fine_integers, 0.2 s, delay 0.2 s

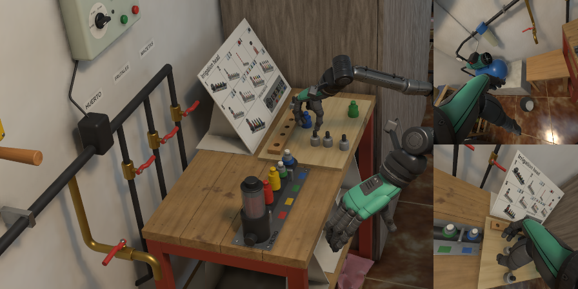R 466 -382 903, 2 1 -100, 70 -71 1, 38, tips 15 20 124, 24 74 126, 6 73 125, -10 41 66, -22 39 59. L 428 305 1075, -1 0 -100, -99 -17 0, 96, tips 15 12 123, 21 -106 124, 4 -106 125, -13 -107 122, -28 -104 102. Base. Camera 594 1346 1970, 7 -84 -54, -99 -1 -11
46627,-38185,90307,29046,11882,338,3824,1465,2028,12439,2410,7380,12558,575,7324,12513,-986,4061,6591,-2175,3898,5871,42791,30501,107458,23966,-20286,-83,9600,1509,1199,12309,2107,-10567,12423,400,-10621,12530,-1252,-10689,12154,-2812,-10440,10220,0,0,0

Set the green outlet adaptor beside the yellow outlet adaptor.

40179,-47107,89983,28474,13143,271,3786,1460,2064,12387,2458,7365,12512,568,7332,12525,-987,4060,6597,-2157,3905,5939,42764,30494,107498,23978,-20292,-94,9600,1509,1199,12309,2107,-10566,12423,400,-10621,12530,-1252,-10689,12154,-2812,-10440,10220,0,-1,-1
